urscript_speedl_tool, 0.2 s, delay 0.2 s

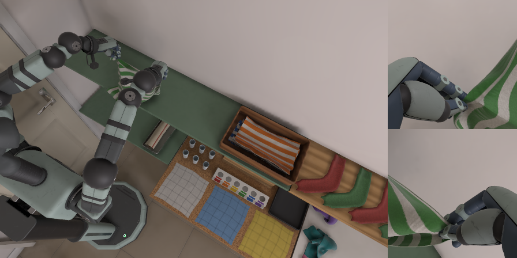R -95 709 553, 6 97 24, 25 -25 93, 0, tips 10 37 105, 18 41 105, 3 42 107, -10 38 102. L -273 718 657, 17 97 17, -68 24 -69, 0, tips 11 -34 104, 18 -40 105, 5 -43 107, -11 -38 102. Base. Camera 1431, 5 91 42, 100 -6 0

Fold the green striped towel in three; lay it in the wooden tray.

speedl(in_tool([0.000, 0.000, 0.000, 0.00, 0.00, 0.00]), a=5) # right
rq_move(255) # right
set_thumb([0.000, 0.000, 0.000]) # right
set_index([0.000, 0.000, 0.000]) # right
set_middle([0.000, 0.000, 0.000]) # right
set_ring([0.000, 0.000, 0.000]) # right
speedl(in_tool([0.000, 0.000, 0.000, 0.00, 0.00, 0.00]), a=5) # left
rq_move(255) # left
set_thumb([0.000, 0.000, 0.000]) # left
set_index([0.000, 0.000, 0.000]) # left
set_middle([0.000, 0.000, 0.000]) # left
set_ring([0.000, 0.000, 0.000]) # left
set_base([0.000, 0.000, 0.00])
